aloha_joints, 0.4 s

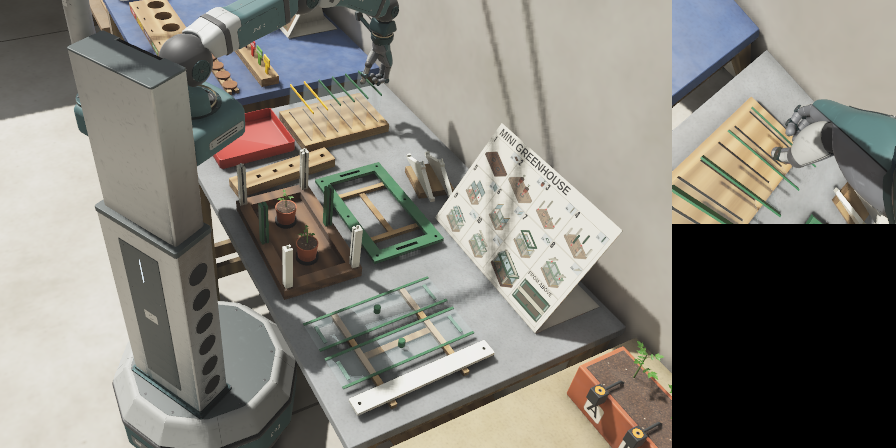R joints 9 75 44 61 17, 693 -76 132, -54 27 -80, 71 -35 -60, 9, tips 16 41 124, 23 64 95, 5 66 99. Torso joints 768. Base. Camera -870 -1009 1233, 62 40 -68, 58 -82 5
[0.158, 1.303, 0.773, 1.069, 0.300, 0.09, 0.016, 0.041, 0.124, 0.023, 0.064, 0.095, 0.005, 0.066, 0.099, 0.768, 0.000, 0.000, 0.000]

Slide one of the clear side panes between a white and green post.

[0.157, 1.403, 0.702, 1.038, 0.300, 0.08, 0.016, 0.041, 0.124, 0.023, 0.064, 0.095, 0.005, 0.066, 0.099, 0.769, 0.000, 0.000, 0.000]
